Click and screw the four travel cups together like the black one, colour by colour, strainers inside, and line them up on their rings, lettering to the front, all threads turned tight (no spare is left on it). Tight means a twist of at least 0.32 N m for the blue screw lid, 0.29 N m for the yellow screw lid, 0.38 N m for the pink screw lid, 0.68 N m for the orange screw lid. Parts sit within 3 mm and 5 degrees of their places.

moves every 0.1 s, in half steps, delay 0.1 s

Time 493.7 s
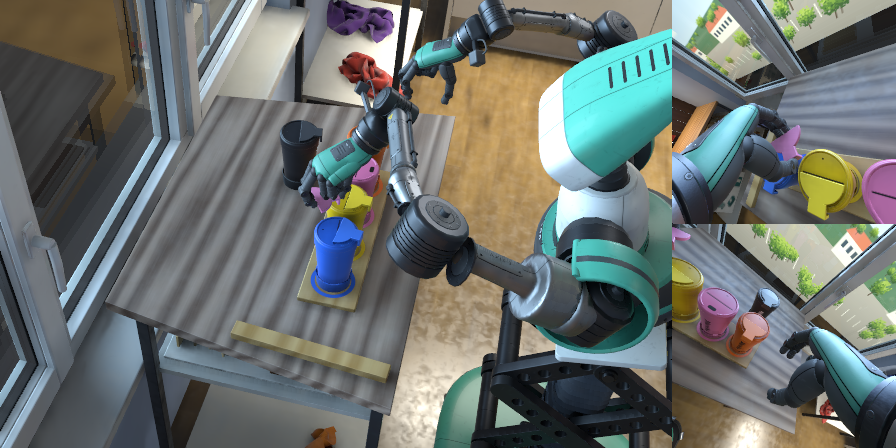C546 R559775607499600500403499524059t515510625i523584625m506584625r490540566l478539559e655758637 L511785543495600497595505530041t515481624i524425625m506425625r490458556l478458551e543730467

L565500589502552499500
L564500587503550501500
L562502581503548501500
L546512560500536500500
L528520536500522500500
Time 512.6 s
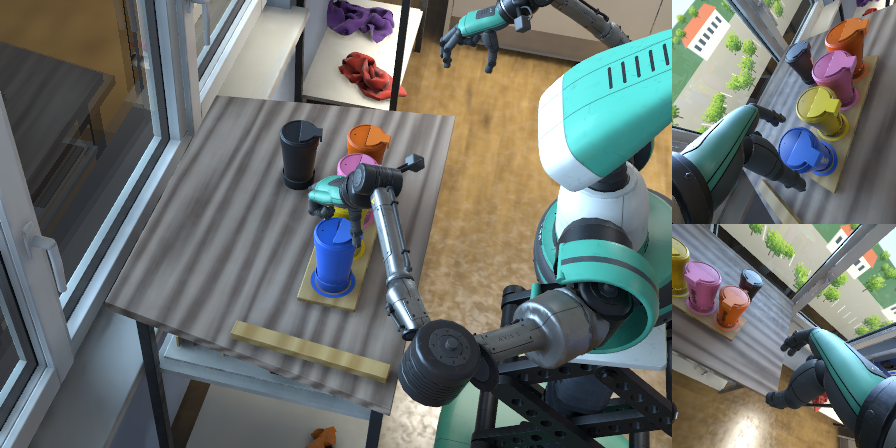C546 R581767625499600500403499524070t515504625i523589625m506590625r490540566l478539559e675768628 L515788527499600500560500420096t515509624i524399626m506397625r490460566l478461559e546748424

L516474463t500488500i500508499m500511500
L527456439497500499500t500488500i500509499m500512500
L534446423t500495501i500501500m500503500
L536442417t501475499i499513501m500513499r500500498l501500498
L535446418t500495500i500503500m500502500r500500501l501500500
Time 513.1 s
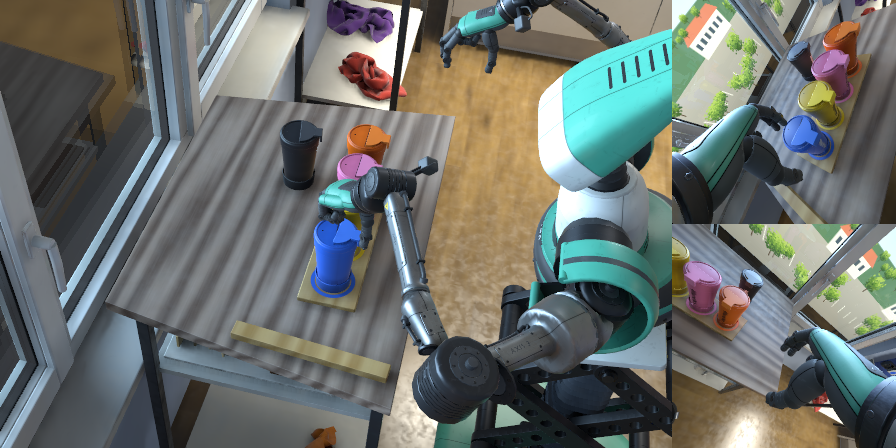C546 R581767625499600500403499524070t515504625i523589625m506590625r490540566l478539559e675768628 L520780516499600499560500420074t515497625i524407625m506408625r490460566l478461559e552747415

L528456434t501477497i499513500m500511499r500500499l501500499
L520468454t500510499i501498499m500497500r500500501l500500501
L509482477t500511500i501497500m500497500
hold
Li500497500
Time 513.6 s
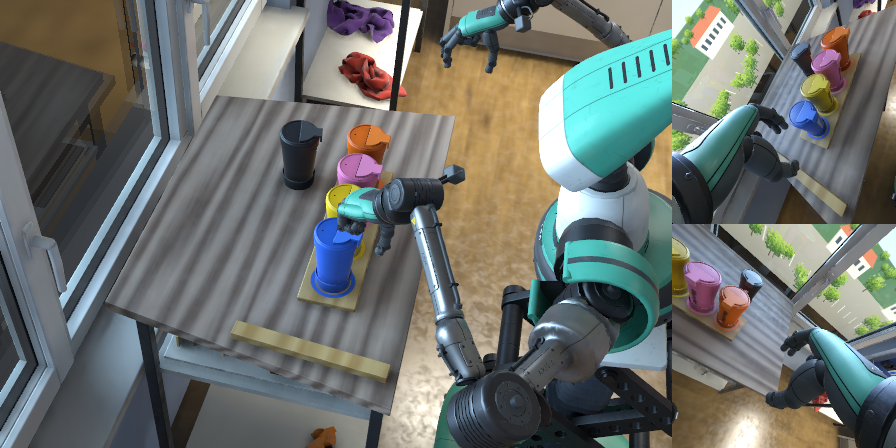C546 R582767625499600500403499524070t515504625i523589625m506590625r490540566l478539559e675768628 L526770501499600499560500420059t515488624i524414625m506413625r490460566l479461559e562747404

hold
L502500499
Rt500498500i499503501m500494499
Rt500493500i497508501m499478491
Rt500488500i494513500m499458469
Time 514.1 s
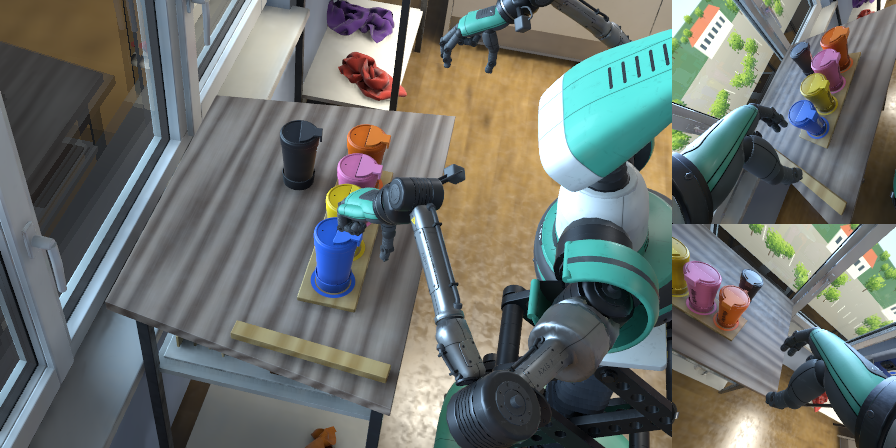C546 R581767625499600500403499524070t515504625i523590625m506589625r490540566l478539559e675768628 L526770501500600499560499420070t515496625i524411625m506411625r490460566l479461559e562747404

Rt500486499i493512498m500461455
Rt500490498i495508498m501477460
Rm501494478
Rm501499492
hold
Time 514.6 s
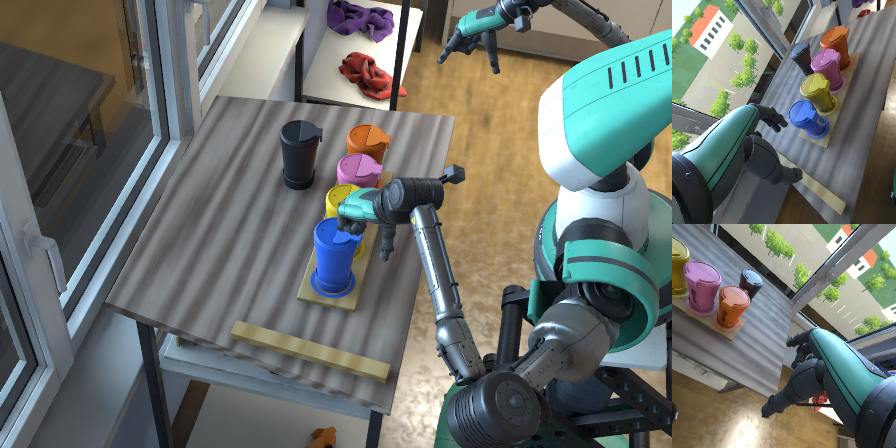C546 R581767625499600500403499524071t515488623i516606624m506544576r490540566l478539559e675768628 L526770501500600499560499420070t515496625i524411625m506411625r490460566l479461559e562747404

Rm500500499
Ri501500500m500500504
Ri504500500m499505522
Ri506500500m498523542
Ri507502500m499555545
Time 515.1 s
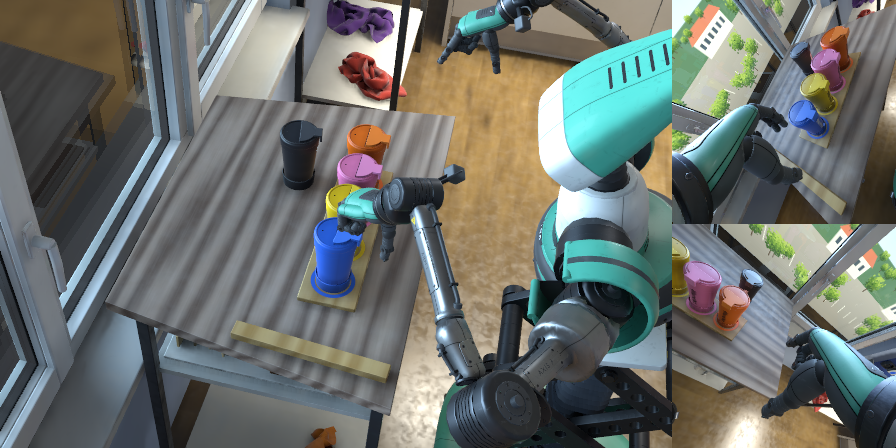C546 R581767625499600500403499524071t515488623i517604624m506543581r490540566l478539559e675768628 L526770501500600499560499420070t515496625i524411625m506411625r490460566l479461559e562747404

Rm499554529
Rm502542509
hold
Rm502507499
hold
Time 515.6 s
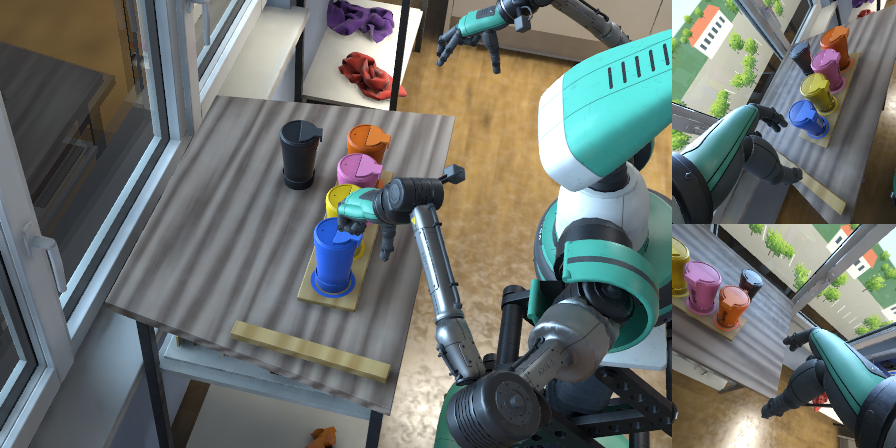C546 R581767625499600500403499524096t515488623i524605624m505604625r490540566l478539559e675768628 L526770501500600499560499420070t515496625i524411625m506411625r490460566l479461559e562747404

hold
Rm500501500
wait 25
Ri498500500m499491500
Ri495500499m498470494
Ri493500499m499447474
Ri493501499m501448453
Ri498503499m500468457
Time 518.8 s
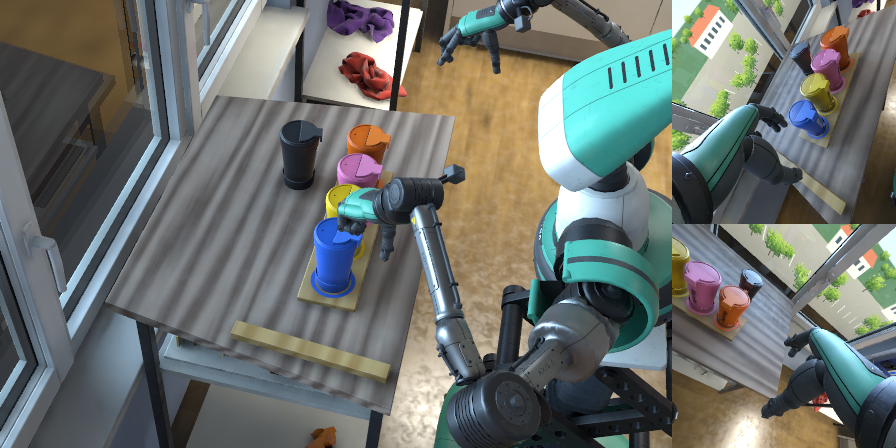C546 R581767625499600500403499524086t515488623i519603625m505576618r490540566l478539559e675768628 L526770501500600499560499420070t515496625i524411625m506411625r490460566l479461559e562747404

Ri498504498m500489478
Ri499502499m501498493
Rm501500496
Rm501500496
hold
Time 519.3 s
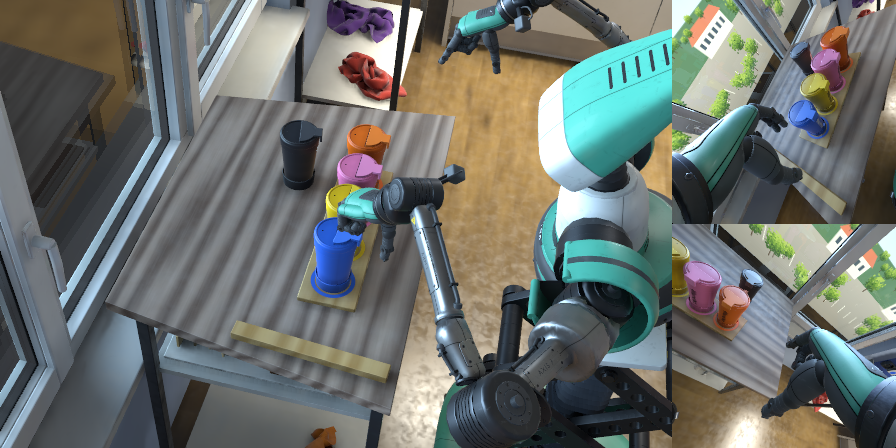C546 R581767625499600500403499524070t515488623i515603625m506544577r490540566l478539559e675768628 L526770501500600499560499420070t515496625i524411625m506411625r490460566l479461559e562747404

hold
R490502480500490500500t500511502i500494501 L491508504512496492500t500506500i500494500m500494500
R474506457500480500500t500517502i500489501 L482520509522490483500t500511500i500489500m500488500
R460512431500472500500t500516501i500489500 L470538512536482472500t500513499i500487499m500487500e517524482
R449514414500464500500t500511500 L459550517550478463500m500491500e524532475
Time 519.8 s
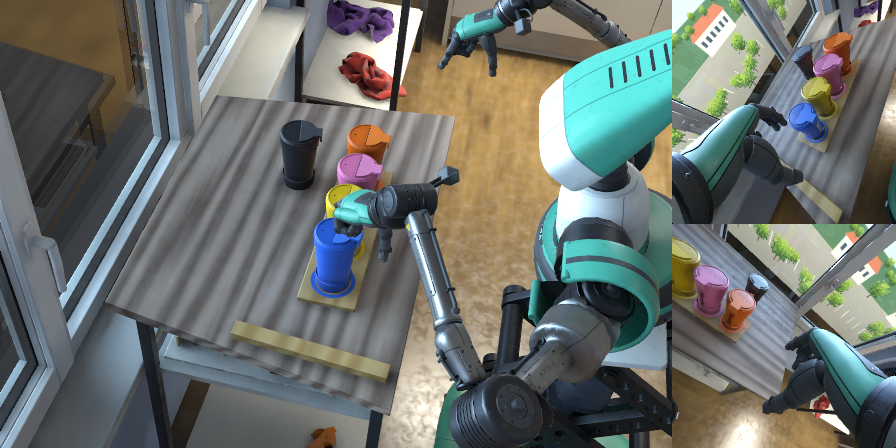C546 R579768621499600500401499517059t515496624i515596627m506544574r490540566l478539559e673767629 L525772502505600506562502422080t515501625i524405626m507406625r490460566l479461559e563749403

R443514406500460500500t500510500i500494499 L455558519558476457500i500497500
R444514403500458500500t500512500i500489500 L455562522559474455500
R445514405498458501500t500506500i500488500 L454566525558476450500
R445516405497458499500t500503500i500494500 L454570525556478447500
R443516406498460501500t500502500i500495500 L458584523549480451500
